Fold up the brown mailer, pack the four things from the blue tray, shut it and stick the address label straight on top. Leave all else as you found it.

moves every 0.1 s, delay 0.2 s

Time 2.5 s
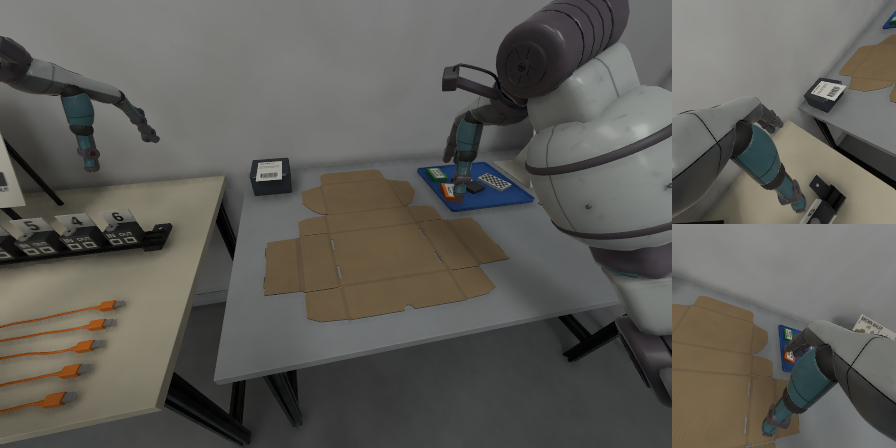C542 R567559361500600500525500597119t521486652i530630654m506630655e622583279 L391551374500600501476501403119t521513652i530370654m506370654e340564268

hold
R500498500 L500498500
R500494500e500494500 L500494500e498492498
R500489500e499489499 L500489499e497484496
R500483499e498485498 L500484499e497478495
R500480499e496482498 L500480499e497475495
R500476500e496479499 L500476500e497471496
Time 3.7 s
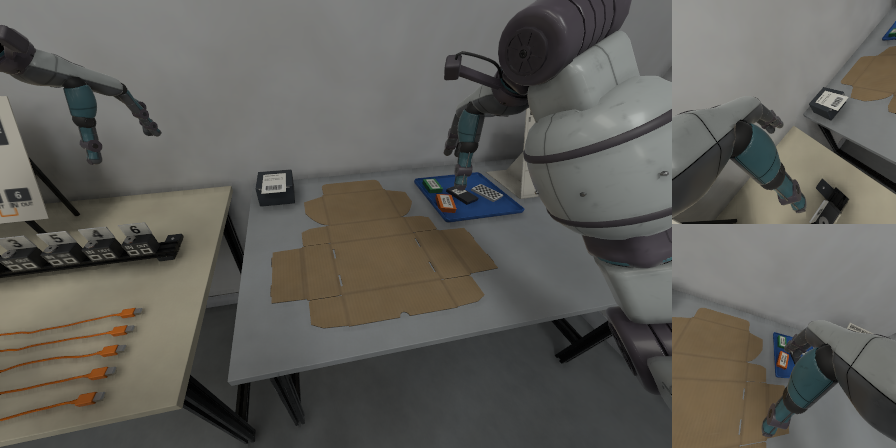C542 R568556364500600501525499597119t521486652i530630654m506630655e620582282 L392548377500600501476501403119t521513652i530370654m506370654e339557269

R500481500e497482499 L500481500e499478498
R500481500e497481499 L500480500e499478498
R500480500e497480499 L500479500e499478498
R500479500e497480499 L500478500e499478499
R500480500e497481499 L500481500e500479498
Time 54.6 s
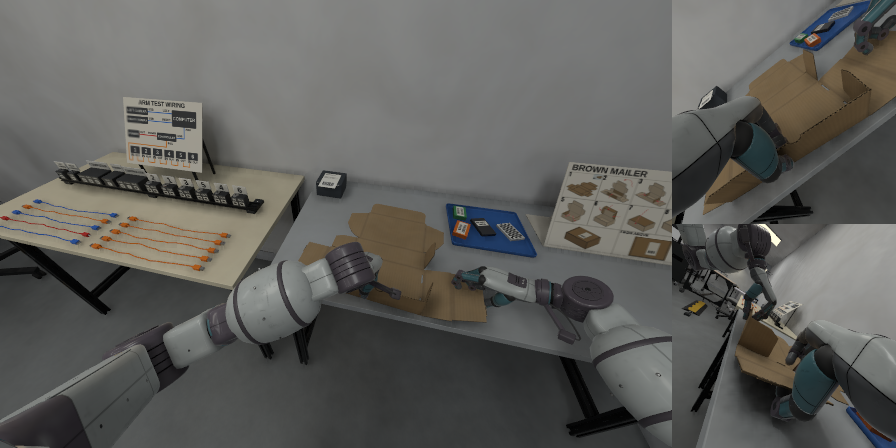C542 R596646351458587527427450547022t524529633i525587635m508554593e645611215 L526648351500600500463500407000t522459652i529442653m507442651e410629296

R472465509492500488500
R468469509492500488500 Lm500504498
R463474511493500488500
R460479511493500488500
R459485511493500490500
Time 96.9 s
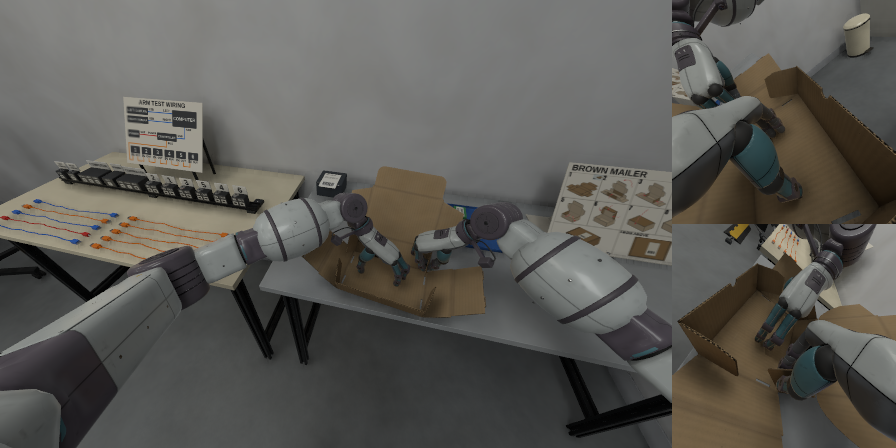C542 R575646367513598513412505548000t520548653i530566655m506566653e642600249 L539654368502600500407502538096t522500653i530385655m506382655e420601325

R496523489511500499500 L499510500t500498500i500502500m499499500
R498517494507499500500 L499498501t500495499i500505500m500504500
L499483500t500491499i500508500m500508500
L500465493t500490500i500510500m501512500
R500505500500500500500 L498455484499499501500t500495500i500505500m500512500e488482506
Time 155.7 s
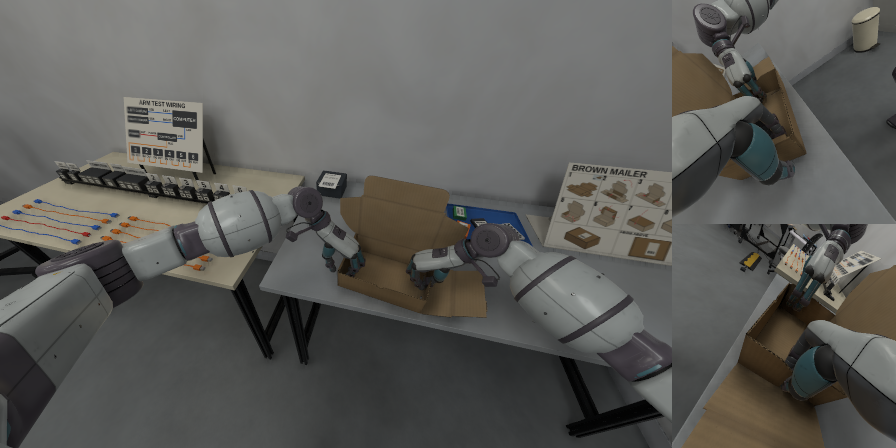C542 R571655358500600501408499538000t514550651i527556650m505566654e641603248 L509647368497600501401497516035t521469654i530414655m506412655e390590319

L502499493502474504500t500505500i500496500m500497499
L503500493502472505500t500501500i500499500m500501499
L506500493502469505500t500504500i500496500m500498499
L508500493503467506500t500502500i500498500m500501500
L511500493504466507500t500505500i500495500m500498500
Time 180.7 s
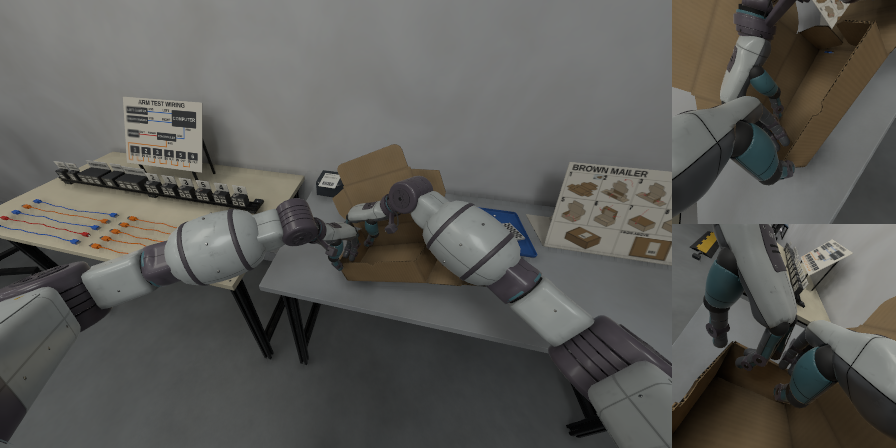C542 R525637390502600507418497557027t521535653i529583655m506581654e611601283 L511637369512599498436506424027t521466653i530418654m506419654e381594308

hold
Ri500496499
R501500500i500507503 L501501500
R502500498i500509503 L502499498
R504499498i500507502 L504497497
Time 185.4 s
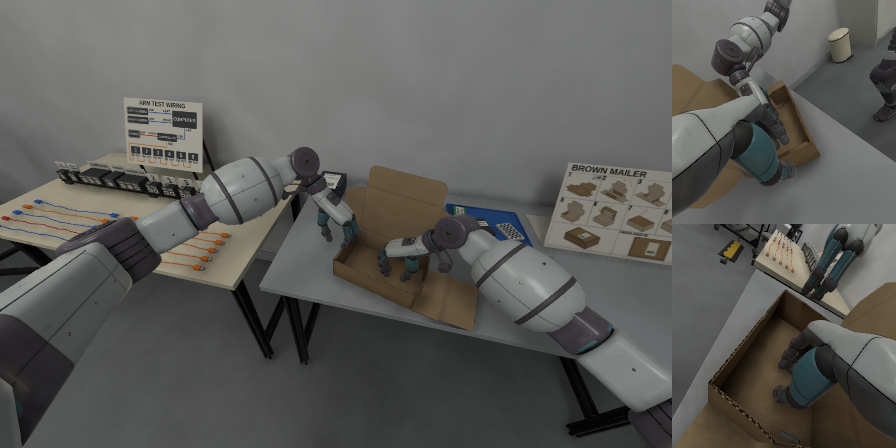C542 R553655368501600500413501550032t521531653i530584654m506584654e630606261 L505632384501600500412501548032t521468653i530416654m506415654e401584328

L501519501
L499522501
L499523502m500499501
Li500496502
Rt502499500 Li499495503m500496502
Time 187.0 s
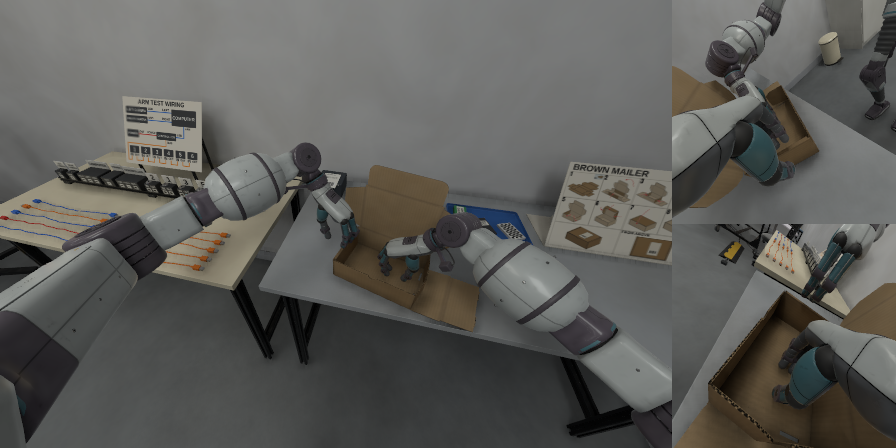C542 R553650367500600500413501550033t523531654i530585655m506584654e632603260 L506627384500600500413500550035t521468653i530412656m506413656e404581329

R511458493 L545510493m500501500
R523470485t499500500 L537522494
R534482478 L526533495
R539493474 L514541496
R541497473e527488465 L504542499
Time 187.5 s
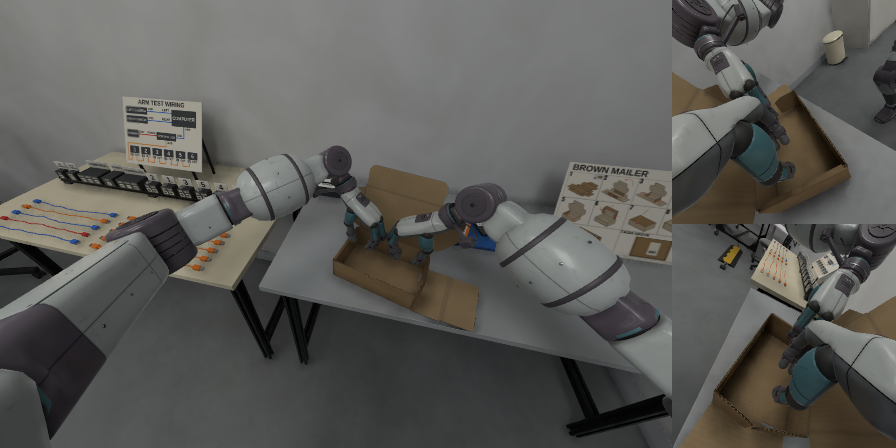C542 R559629363501600500413500550032t522531653i530585654m506584654e641595256 L528633381500600499414500550032t521468653i530416654m506416654e419586332

R540500473e526487464 L500538500
R540500475501501502500t500497500i500503500m500503500e523488461 L499529500
R536504479504504506500t500494500i500506500m500507500 L499520499
R534507483507507511500t500492500i500508500m500508500 L500514499
R532510484509508513500m500506500 L500513499
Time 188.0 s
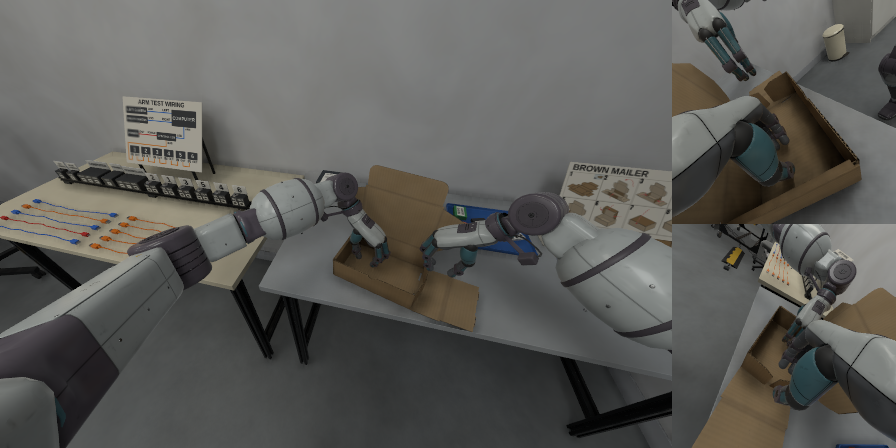C542 R582627348497600504415495552038t521529653i530588654m506587654e654590235 L530652381500600500413500550032t521468653i530416654m506416654e422593330

R532510485510508513500 L500511500
R532511486510508513500 L500511500
R532511487509509513500
R532513488509509513500 L499511500t500499500
R530516489510509513500 Lt500495499i500501500m500501500
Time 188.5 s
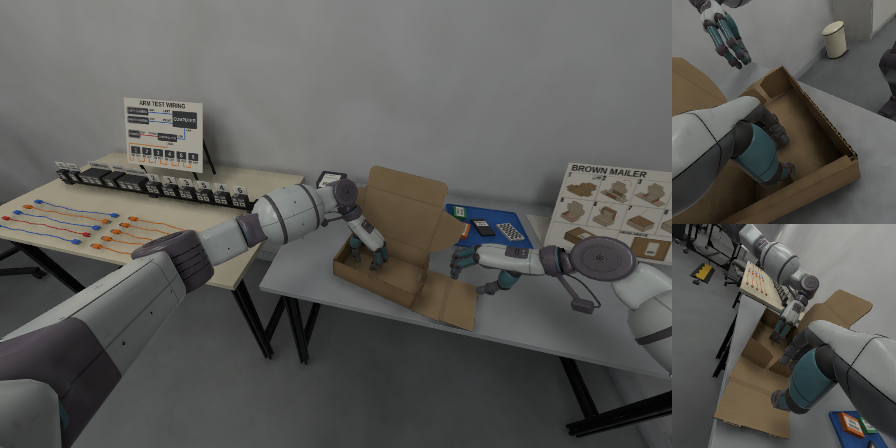C542 R596631342478595521425470559049t521523653i530593654m506593654e660588208 L530654381500600500413500550032t521469653i530416654m506416654e422594330

R523524491510508513500e492516464 Lt501492498i500504499m500503499
R515531495508507510500 Lt501490498
R505536500504505506500
R498533504 Li500504500
R497520504 Lt500496500i500503500
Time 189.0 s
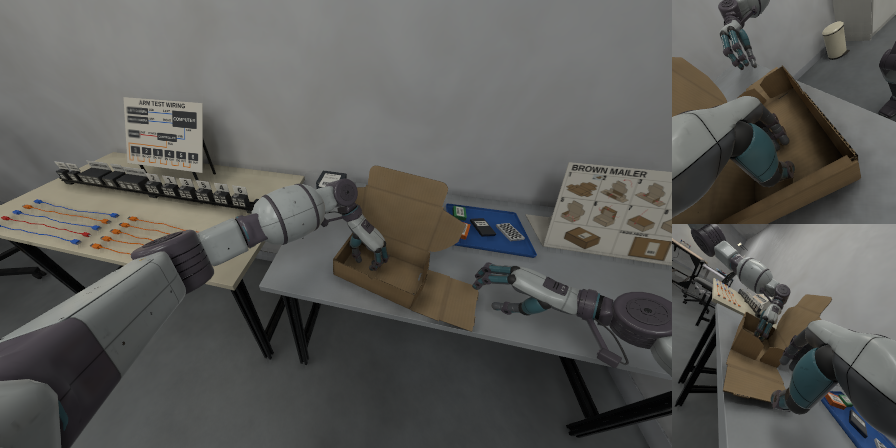C542 R607643337463584540443446562050t521523653i530593654m506593654e655597192 L530654381500600500413500550025t522464652i530417653m506419653e422594330

Lt500498500m500499500
Lt500501500i500501500
Lt499503501m500498501
Lt499504501i500500501
hold
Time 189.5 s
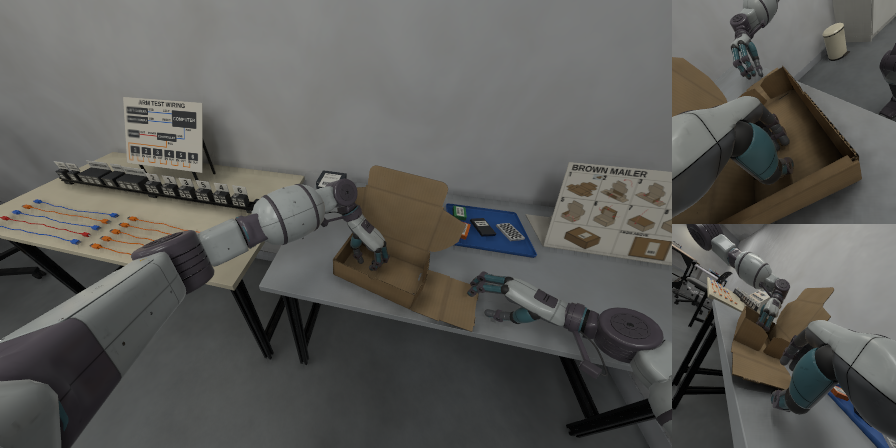C542 R606647338463584540444446562050t521523653i530593654m506593654e653600192 L530654381501600500413501550023t522461652i530418654m506418654e422594330

R500502503 Lt499505501
hold
Li500498500m500499500
Lt499505501
hold
Li500499501
R496505504
R491511507
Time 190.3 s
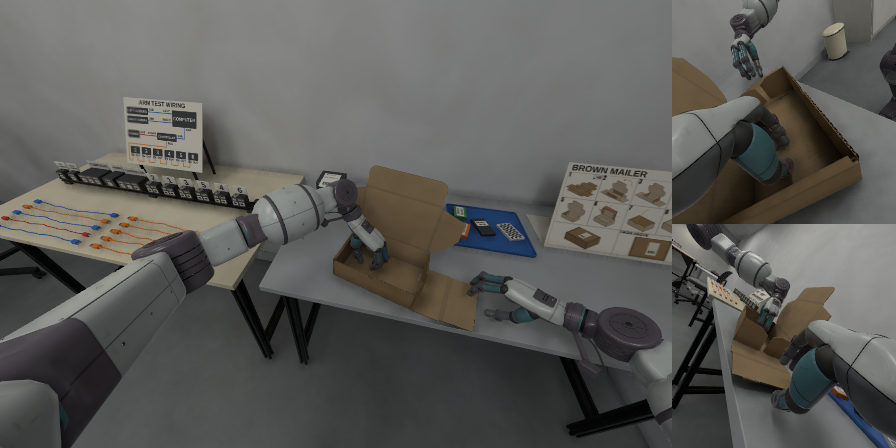C542 R606648339463584540444446562050t521523653i530593654m506593654e653601193 L530654381501600500413501550024t522462652i530418654m506417654e422594330

R488511509
R488506508
R491498506e501499506
R495493504t500499500e504494503
R496489504e505493503
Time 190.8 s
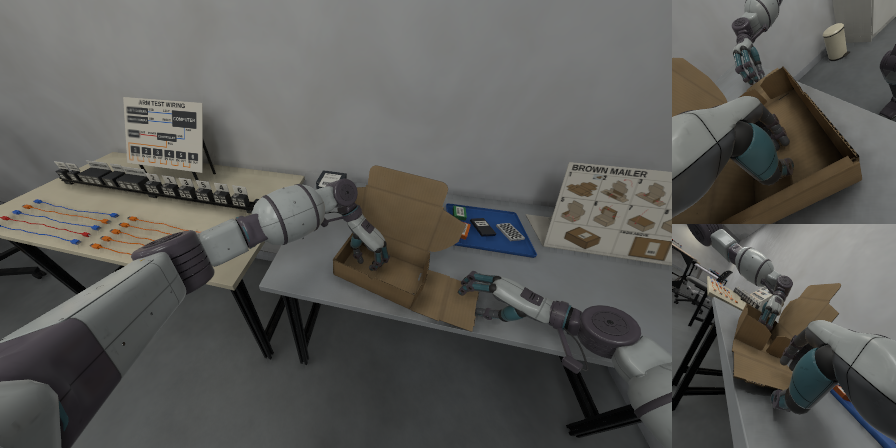C542 R601650342463584540444446562049t521523653i530593654m506593654e651604196 L530654381501600499413501550024t522462652i530418654m506417654e422594330

R495488504e504494503 Le498499500
R492487506e503495505
R490486508e503495507
R486486509e503495509
R484484510e504494511
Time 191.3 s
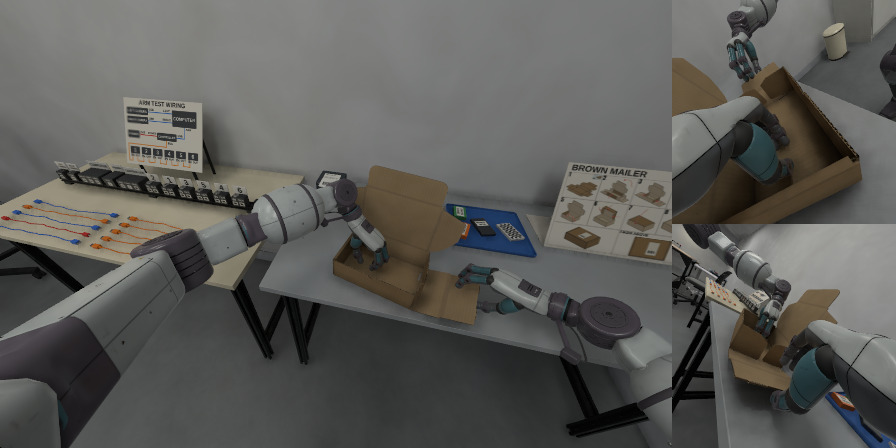C542 R597643344463584540444446562050t521523653i530593654m506593654e653600199 L530654381501600499413501550024t522462652i530418654m506417654e422594330

R481477512499499499500e507487516
R478470514497499497500e511480523
R475467516495500495500e510478529
R472471517494500495500e506484532
R468474520495500495500
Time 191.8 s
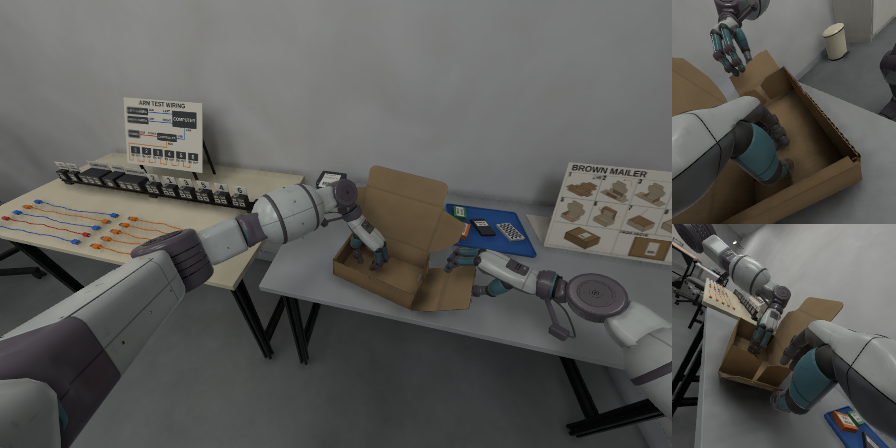C542 R586629351468588535441452565050t521522653i530593654m506593654e657593209 L530654381501600499413501550024t522463652i530418654m506417654e422594330

R466479521495500496500
R490492508498500498500
R527509487502500502500
R551521472504500504500t500501500
R556524469505500505500
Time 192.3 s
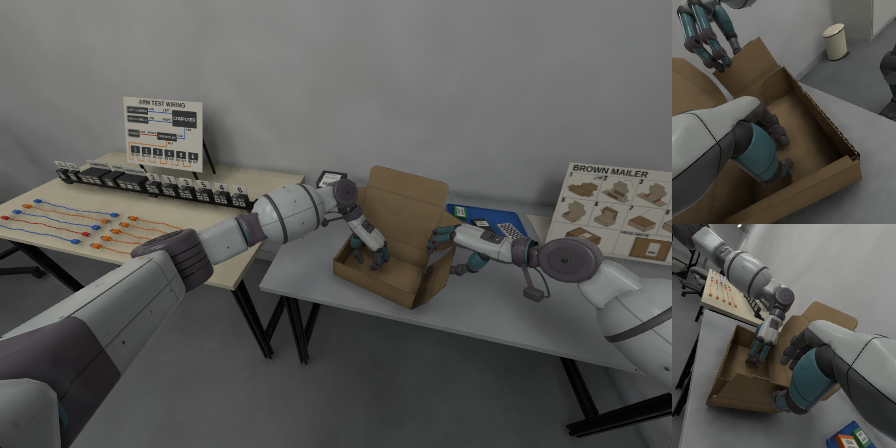C542 R584625351470590533439456566051t521522653i530593654m506593654e658590216 L531654380501600499413501550024t522462652i530417654m506417654e422593330

R547519471503502505500t500498500i500503500m500503500
R527507472497506506500t500493500i500507500m500507500
R510497475491510508500m500507500e513467474
R503493479486513511500
R503495483483516513500
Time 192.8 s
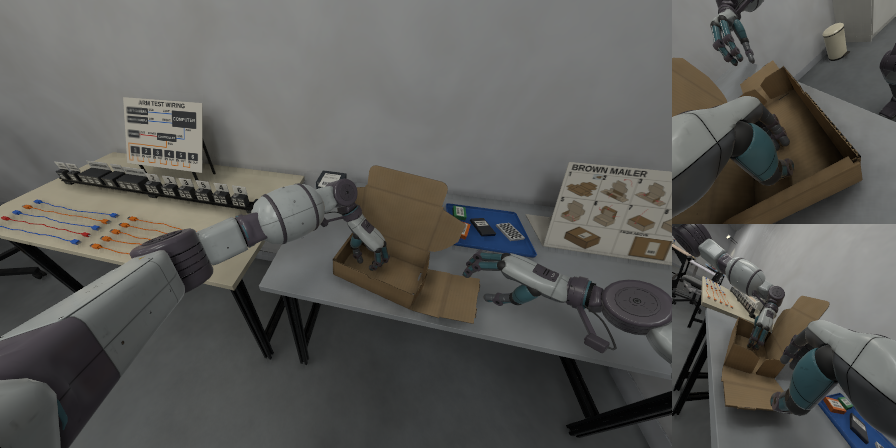C542 R599629338464587534449451571061t521517653i530599654m506599654e662581195 L530654381501600500413501550025t522463652i530418654m506417654e422594330

R503496485482517514500
R503496485482518514500
R502496485482518513500
R502497484482517513500
R501499484482517514500
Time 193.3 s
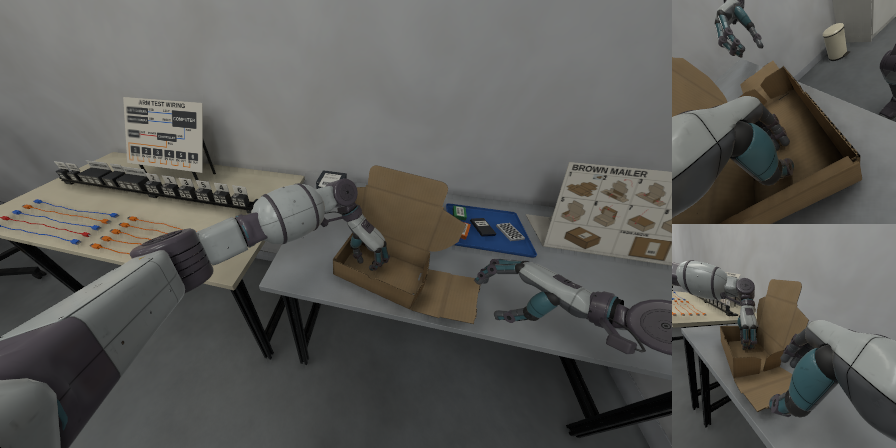C542 R600626327450584519489472595064t521516653i530600654m506601654e668562189 L530654381501600499413501550025t522463652i530418654m506417654e422594330

R500502484482518514500
R498506486482518514500
R496509487483517514500
R495512489483517513500
R495512492485515511500
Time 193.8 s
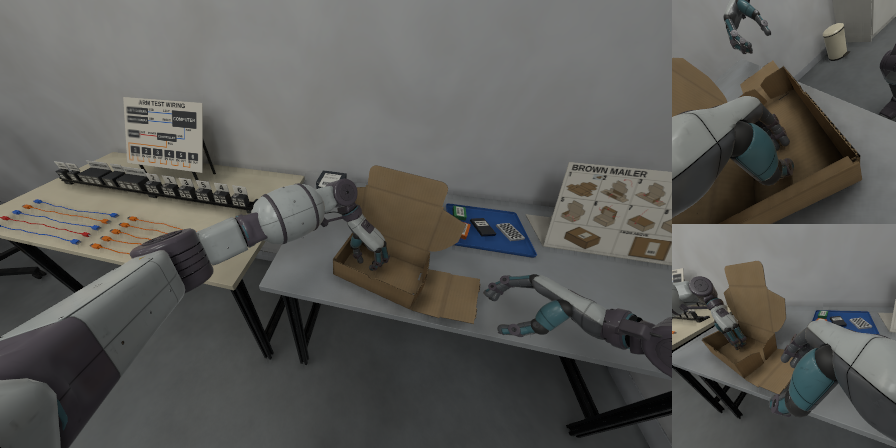C542 R598627319435575513521501598064t521516653i530600654m506601654e669553185 L530654381501600499413501550025t522463652i530418654m506417654e422594330

R497508497491509506500
hold
hold
R505518498
R511536495
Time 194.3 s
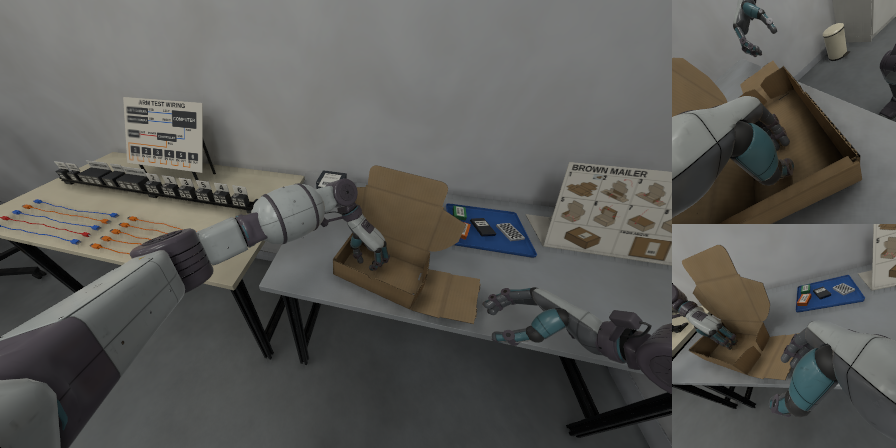C542 R597630316430570513534517593064t521516653i530600654m506601654e669553184 L530654381501600499413501550025t522463652i530418654m506417654e422594330

R510546495
R505543499
R489531508
R475515516
R471493518
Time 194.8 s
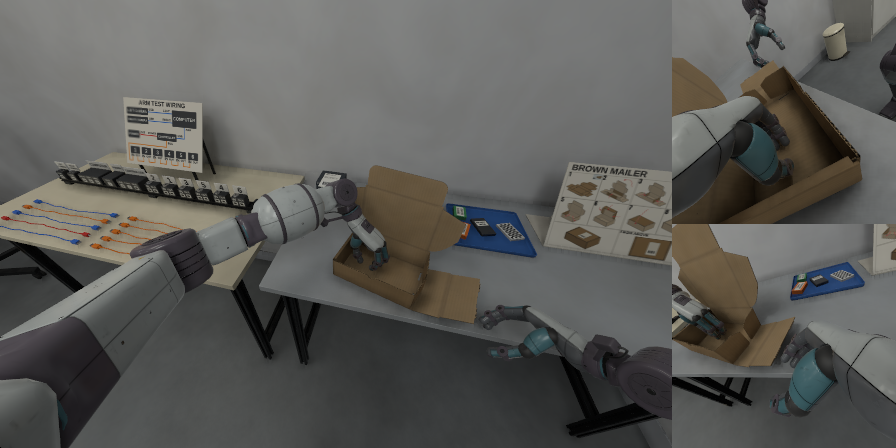C542 R598648315429570512533517593064t521516653i530600654m506601654e667563186 L530654381501600500413501550025t522463652i530418654m506417654e422594330

R475475515499500498500e498510511
R475464514498500492500e499507514
R471461515498500486500
R466464518501500483500
R462468521503500481500i500501501
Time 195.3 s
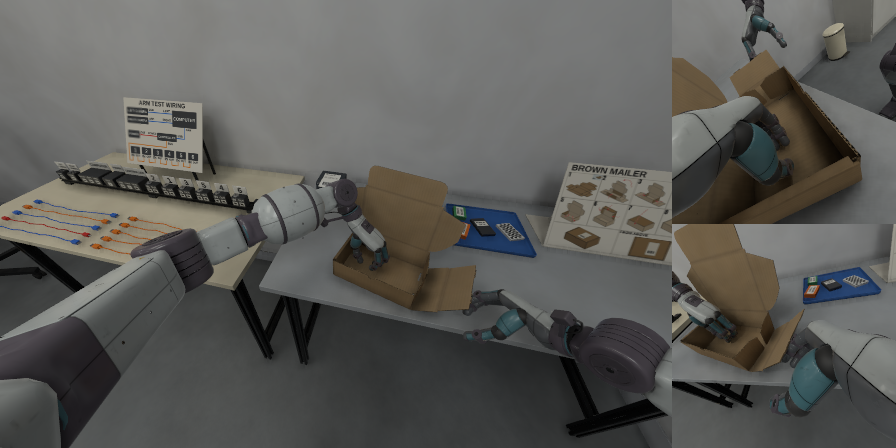C542 R584637323437577511535516592064t521516653i530600654m506601654e665573194 L530654381501600500413501550025t522463652i530418654m506417654e422594330

R457476523503499481500
R456483525504497480500e476545561
R460495524506489479500
R466504521506479477500i501500500
R476509520502472478500
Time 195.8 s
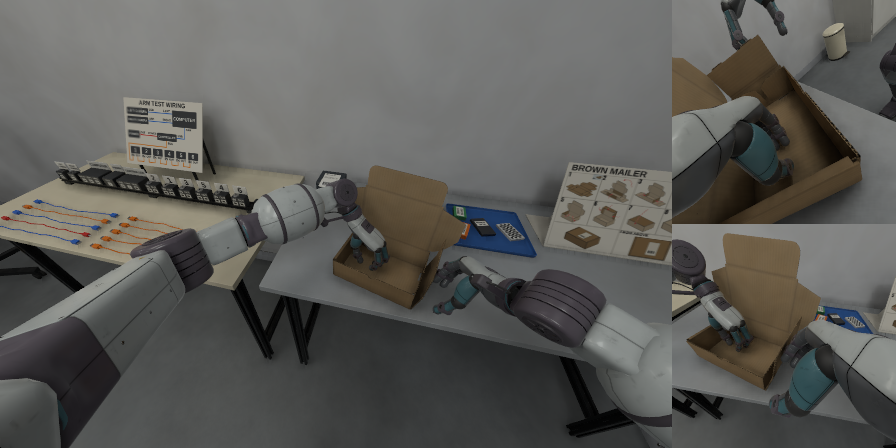C542 R565626334466593515532497595065t521515653i529601655m506601654e656593219 L530654381501600499413501550025t522463652i530418654m506417654e422594330

R485509521499468480500t500502500i501499499m500498500
R491512525496464482500t500505500i500496499m500495500
R494516527494462483500t500505500i500495500
R500520525496463489500t500505500m500495500
R506522520498466497500t500499500i500501501m500499500e502486513
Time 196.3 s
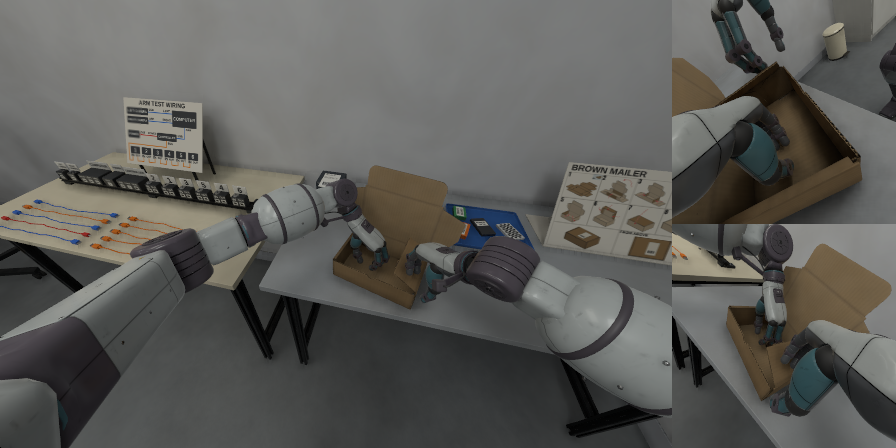C542 R559632345497600502471498596056t521519653i529594654m506597654e651591241 L530654381501600500413501550025t522463652i530418654m506417654e422594330

R507516511500479501500t500507500i500497500m500497500e503491504
Rt501515498i500491498m500496499
R501503501t501520497i500487498m500494499
Rt500496500i500504500m500501501
Rt499489502m500503502
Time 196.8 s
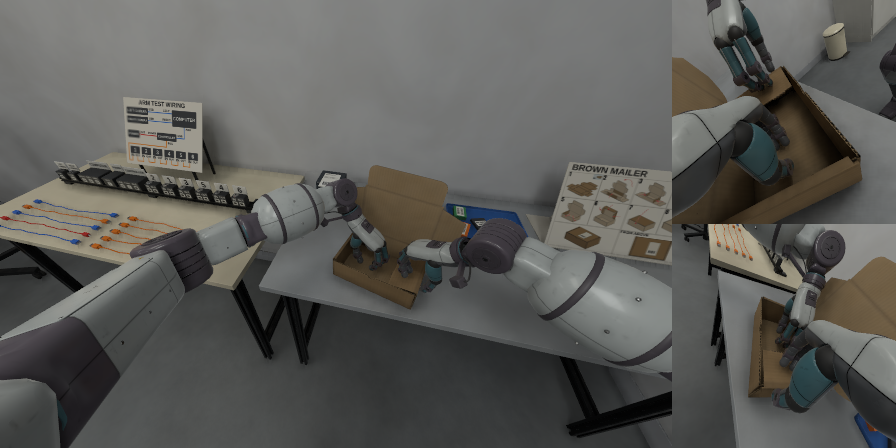C542 R560637350501600501442500581035t522533652i529585653m506591653e652586245 L530654381501600500413501550025t522463652i530418654m506417654e422593330

Rt499486502i500509501m500504502
Rt500495501m500504502
Rm500504501
R503506504499495500500t500501500m500504501
R508513510499483500500
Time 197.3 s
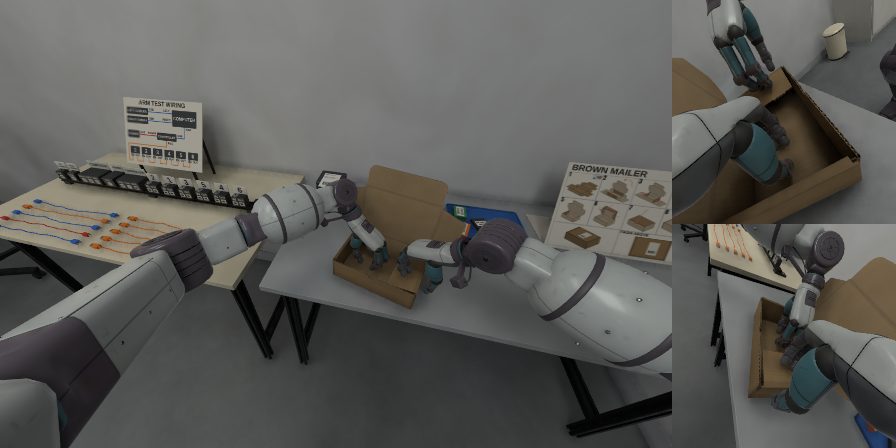C542 R560637350500600501442499582051t521521654i529593654m506593655e652587244 L530654381501600500413501550025t522463652i530418654m506417654e422594330

R513520515499474500500
R514523517499472501500
R513524517498477500500
R509523513497487498500t500501500m499499500
R504522508497496496500t500504499i500501500m500499499
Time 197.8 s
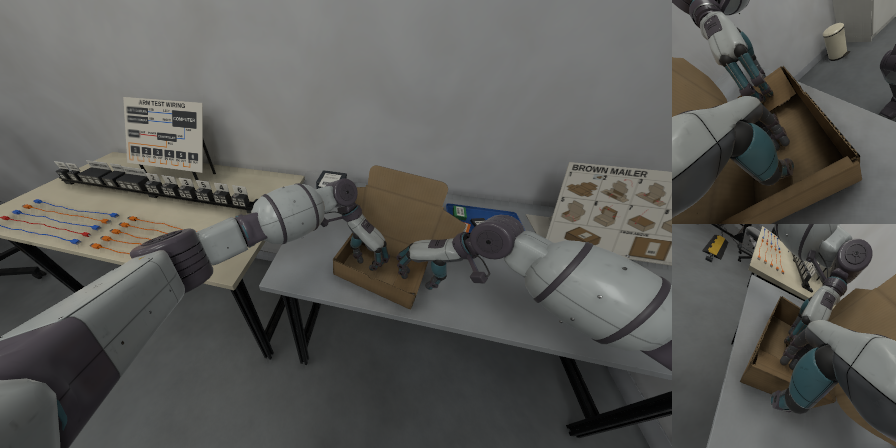C542 R565645357500600501415500553053t521522654i529594654m506597655e649586251 L530654381501600500413501550025t522463652i530418654m506417654e422594330

R501519507497500495500t500506499m500499499
R499515507497500496500t500505500
R499509505t500503500i500501500
Rt500503500
Rt500503500
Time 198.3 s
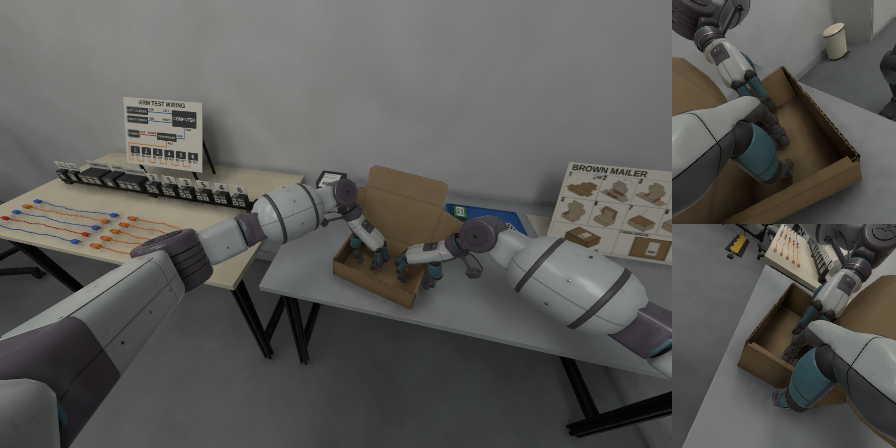C542 R566652359506600496413507549047t521528653i530596654m506596654e645589256 L530653381501600499413501550025t522463652i530418654m506417654e422593330

Rt500503500
R503501500501501501500t500503500
R504501500501501502500
R505501499501500503500t500502500
R504501499502500503500t500502500i500500501m500499500
